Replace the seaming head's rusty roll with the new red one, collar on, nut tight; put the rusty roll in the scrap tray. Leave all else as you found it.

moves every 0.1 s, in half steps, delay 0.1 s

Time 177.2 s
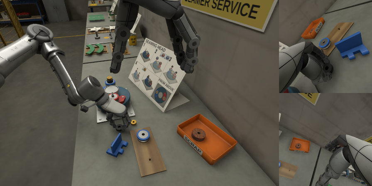C537 R504534311500600500600500509104t509490633i525612635m507613635r489613631e463508226 L473642372500600500401500516028t515472634i526428635m507428635r489456563e382555425

L494410510500494500500t501482495r500499498
L492406523500494500500t501481495i498510497
L488408536500494500500t501480494m500509496r500498499
L483416548501494502500t502479494i499511497m500510496
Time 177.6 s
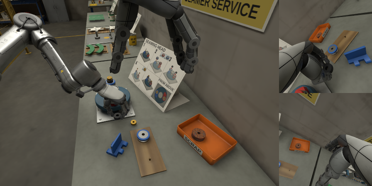C537 R504534311500600500600500509104t509490633i525612635m507613635r489613631e463508226 L472623375500600500401500512028t515472634i526429635m506428635r489454561e374541423

L480422556501494502500t501479494
L479426563500494500500t501479494
L480428565500494500500t501479494
L479436566500494500500t501479494
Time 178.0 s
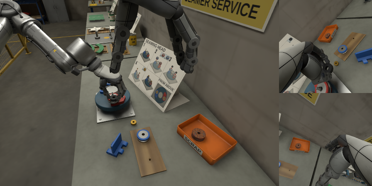C537 R504534311500600500600500509104t509490633i525612635m507613635r489613631e463508226 L469608386500600500400500508027t515472634i526429635m506428635r489453560e363532420

L478464564500494500500t501479494
L480500561501494502500t501479494e478494493
L488540541503494501500t501479494
L494562514502494499500t501479494
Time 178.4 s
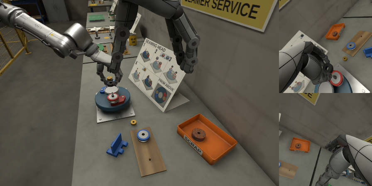C537 R504534311500600500600500509104t509490633i525612635m507613635r489613631e463508226 L464601400500600499400500504027t515472634i526429635m507428635r489453560e355526416

L497552499t501479494
L497528495t501479494
L495510496500500500500t501479494
Lt501479494
